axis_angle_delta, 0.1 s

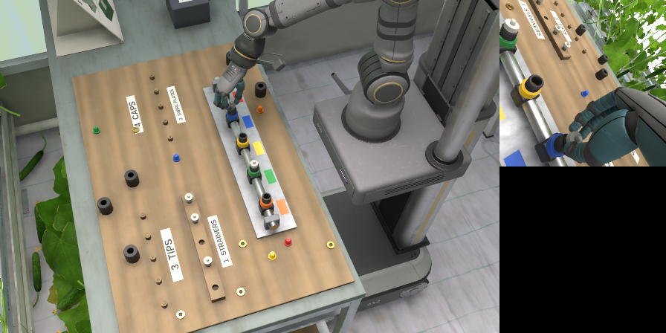R 397 -96 106, -5 -4 -100, 94 35 -6, 12, tips 12 25 104, 20 48 105, 5 50 105. Base. Camera 626 767 1135, -17 -54 -82, -95 30 0

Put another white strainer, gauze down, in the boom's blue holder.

position: -0.1 0.0 -0.9; rotation: 0.84 0.06 -0.54 0.1; gripper: 0.0; thumb: 0.0 0.6 -0.1; index: -0.1 -0.4 -0.1; middle: 0.0 -0.2 -0.1
base: 0.0 0.0 0.0
